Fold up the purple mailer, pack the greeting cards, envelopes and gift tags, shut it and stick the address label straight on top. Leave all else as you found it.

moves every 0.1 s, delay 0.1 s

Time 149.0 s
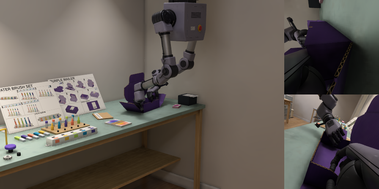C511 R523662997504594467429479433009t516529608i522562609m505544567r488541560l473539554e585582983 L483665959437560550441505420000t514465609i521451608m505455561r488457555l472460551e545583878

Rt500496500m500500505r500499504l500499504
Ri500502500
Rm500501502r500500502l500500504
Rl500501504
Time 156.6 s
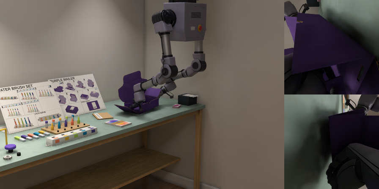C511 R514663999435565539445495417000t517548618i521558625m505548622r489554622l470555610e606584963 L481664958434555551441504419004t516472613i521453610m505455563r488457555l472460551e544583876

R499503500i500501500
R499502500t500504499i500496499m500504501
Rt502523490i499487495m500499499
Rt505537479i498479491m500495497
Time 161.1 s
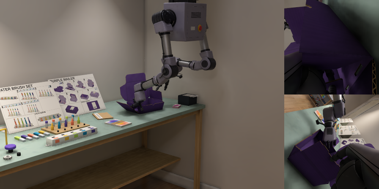C511 R537635997466593516428486432069t514489623i526603625m505543575r489538569l473536562e621579949 L482663959435555552440505420000t515467611i521455607m505455563r488457555l472460551e545583877

Rt501500500 Lt508468475i499517487
R501496501t501508502i500499501
R503486502t500511501i499494501
R504483503t500513501i499490501
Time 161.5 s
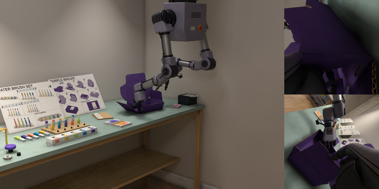C511 R537634997466593516428485432071t515488623i526605625m505543575r489540567l473537560e621579949 L482663959435555552440505420000t515467611i521455607m505455563r488457555l472460551e545583877

R502489502t500512498i499489500
Rt501511493i499490498
Rt500511488i499490493
R500501497499500500500t500510487i499490489
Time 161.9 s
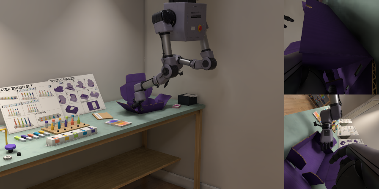C511 R538629998466593516428486432047t515506622i525591625m505543574r489540566l473538560e622579950 L482663959435556552440505420000t515467611i521454607m505455563r488457555l472460551e545583877

R499502487497501500500t500510491i499490487
R499504479494502501500t500510496i499491491
R499505476491502502500t500509499i499491496
R500506478490501503500t500504499i500496499
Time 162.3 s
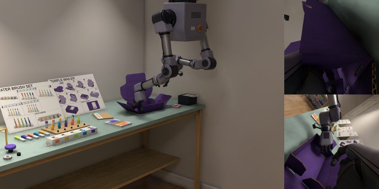C511 R537630992466593512427482434026t515519609i524577611m505543574r489540566l473538560e621578945 L482663959435556552440505420000t515467611i521454607m505455563r488457555l472460551e545583877

R499510479491501503500t501510497i500493497m500500498r500501498l500500499 Lt508468474
R500515483493502501500t500499500i500498500m500500499r500501500l500501500
R500520489495502499500t500499501i500497501m500500501l500500501
R500523494497501497500t500504499i499492498m500500499r500500499l500500499
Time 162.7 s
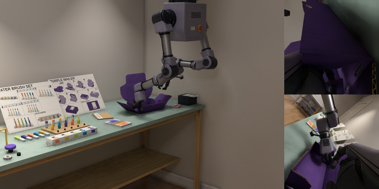C511 R537635983463593501426471439014t516528607i523569608m505543573r489540565l473538559e622576942 L482663959435556552440505420000t515467611i521454607m505455563r488457555l472460551e545583877

R500524498498501497500t500497500i500499500m500500501r500499500l500499500
R500520500499502497500t500499500
R501511501t500497501m500500501r500500501l500500501
R500502500500500500500
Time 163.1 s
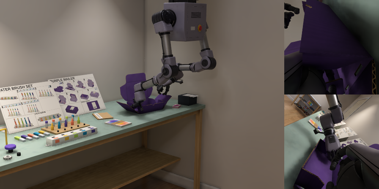C511 R537645981467594498424472442016t516525608i523567609m505543574r489540566l473537559e620577944 L482663959435556552440505420000t515467611i521454607m505455563r488457555l472460551e545583877

hold
Lt509468473i499517488
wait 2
R500500500
R499500500
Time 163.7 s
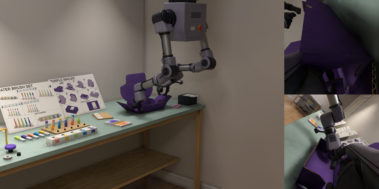C511 R537645981467594498424472442016t516525608i523568609m505543574r489540566l473538560e620577944 L482663959435555552440505420000t515466611i521454608m505455563r488457555l472460551e545583877

hold
hold
hold
R495515499
R490529499
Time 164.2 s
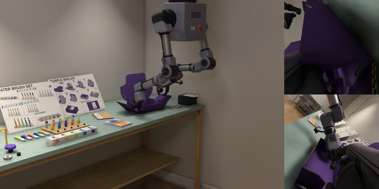C511 R536645981467594498424472442016t516525608i523568609m505543574r489540566l473538560e620577944 L482663959435555552440505420000t515466611i521454608m505455563r488457555l472460551e545583877

R489529500
R493523500
R497513500
R499504500
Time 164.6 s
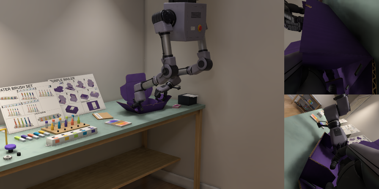C511 R532657981467594498424472442016t516525608i523568609m505543574r489540566l473538560e614580948 L482663959435555552440505420000t516466611i521454608m505454563r488457555l472460551e545583876

R500500500
hold
hold
Rt500504500i500497500
Rt500505500i500495500
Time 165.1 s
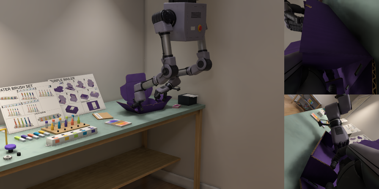C511 R532658981467594498424472442016t516525608i523568609m505543574r489540566l473538560e614580949 L482663959435555552440505420000t516466611i521454608m505454563r488457555l472460551e545583877

hold
Ri500495500
Rt500501500i500495500
Rt500501500i500495500
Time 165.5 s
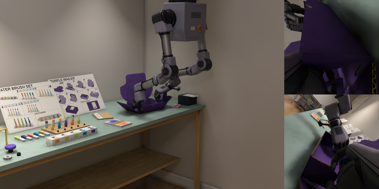C511 R532658981467594498424472442009t516530608i522563610m505543574r489540566l473538560e614580949 L482663959435555552440505420000t516466611i521454608m505454563r488457555l472460551e545583877

Rt500503500i500495500
Rt500504500i500495500
Rt500504500i500495500
Rt500504500i500495500
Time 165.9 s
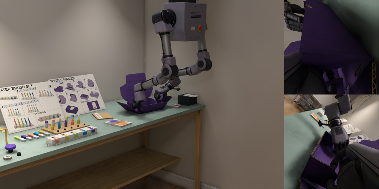C511 R532658981467594498424472442003t516532608i522556610m505543574r489540566l473538560e614580949 L482663959435555552440505420000t516466611i521454608m505454563r488457555l472460551e545583877

Rt500504500i500495500
Rt500504500
Rt500501499i500498499
Rt501505496i500494495m500500498r500500498l500500498
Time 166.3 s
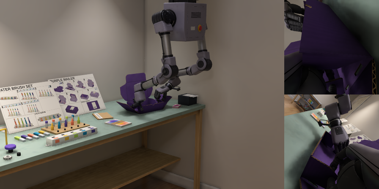C511 R532658981467594498424472442000t516536609i521552610m505543574r489540566l473538560e614580949 L482663959435555552440505420000t516466611i521454608m505454563r488457555l472460551e545583877

Rt501510494i499490492m500500497r500500497
Rt501511494i499490493m500500497r500500497l500500497
Rt501512494i499489493m500500497r500500497
Rm500500497r500500497l500500498
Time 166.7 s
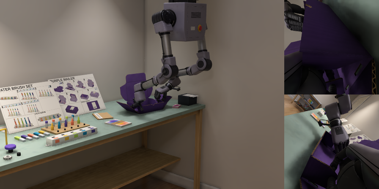C511 R532658981467594498423472442000t516536608i521551609m505544572r489540564l473538558e614580948 L482663959435555552440505420000t516466611i521454608m505454563r488457555l472460551e545583877

Rt502511495m500500497r500500497l500500498
Rm500500497r500500497l500500498
hold
R500500503499498500500m500500497r500501497l500501498 Lt508472477i499514490
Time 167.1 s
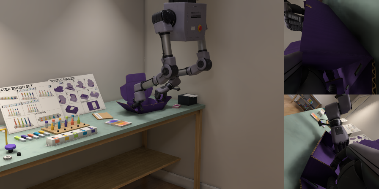C511 R532658981467594498423472442000t516537608i521551609m505544567r489540559l473538555e614580948 L482663959435555552440505420000t516466611i521454608m505454563r488457555l472460551e545583877

R498500508499496499500 Lt507474480i499511493
R496500513499495498500m500500497l500501498 Lt507476482i499509495
R495500515498494498500m500501498r500501499l500501498 Lt506478484i499509495
R495501516498493498500 Lt506480486i499508495
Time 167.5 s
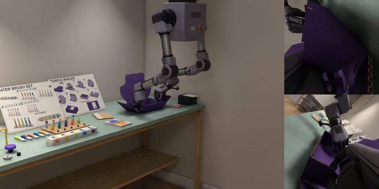C511 R530658984469595495426473439000t516537608i521551609m505544564r488541557l473539553e612581953 L482663959435555552440505420000t516465610i521453609m505454562r488457555l472460551e545583877

R494501517497493497500 Lt505481487
R493503515496493496500 Lt505482488
R493505514495494495500 Lt504482489
R493507512493496492500 L502505498
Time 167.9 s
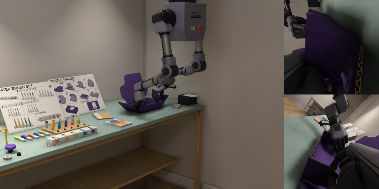C511 R527659991475596488431473433000t515537608i521551609m505545563r488542556l472539551e606584963 L482663959435555551440504420000t517466609i521452609m505454562r488457555l472460551e546582877

R494508509492498489500 L501505498500502500500t504483490i499508495
R494509506491499488500 L500506497499503499500t504484490
R494510504490499487500 L500507497498503498500i499509494
R496508504492499490500 L500507497498503498500
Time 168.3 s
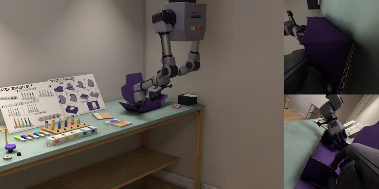C511 R525662994491596475428476434000t516537608i521551609m505545563r488542556l472539551e596584973 L482664958436556553438504421000t516465609i521452610m505454561r488457555l472460551e545583876

R500505502496500495500 L500507497499502498500
L500507496499502498500
hold
Lt501485493i499510492
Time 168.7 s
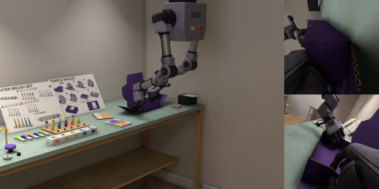C511 R524662995496595471427477436000t515538607i521551609m505545563r488542556l472539551e591584978 L482665958438559553437504422000t516465609i521452610m505454561r488457555l472460551e544583876

hold
hold
R500500499500500500500
L500505498
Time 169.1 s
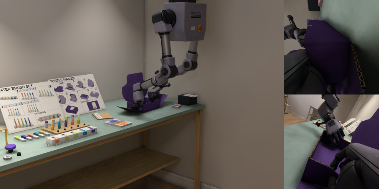C511 R524662995495596471427477436000t515538607i521551609m505545563r488542556l472539551e591584977 L482665958439559552438504422000t514465609i521452610m505454561r488457555l472460551e544583876

hold
hold
R500500500500500500500
hold
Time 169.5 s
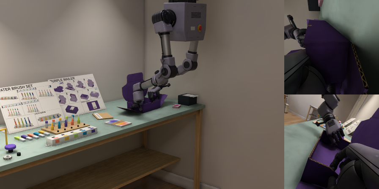C511 R524662995496596471427477436000t515538608i521551609m505545563r488542556l472539551e591584977 L482665958439559552438504422000t514465609i521452610m505454561r488457555l472460551e544583876

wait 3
Rt501505498i500494497
Rt500500499i500499500
Rt500499500i500501500
Rt500499500
Rt500499500i500501499
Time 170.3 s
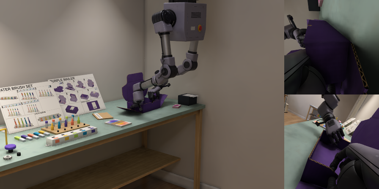C511 R524662995495596471427477436000t515536608i521552610m505545563r488542556l472539551e591584977 L482665958439559552437504422000t514465609i521452610m505454561r488457555l472460551e544583876

Ri500501500
Rt500495500i500506500m500500501
Rt500492501i501511500m500499505r500499505l500499502
Rt500489501i501513500m500499507l500498506
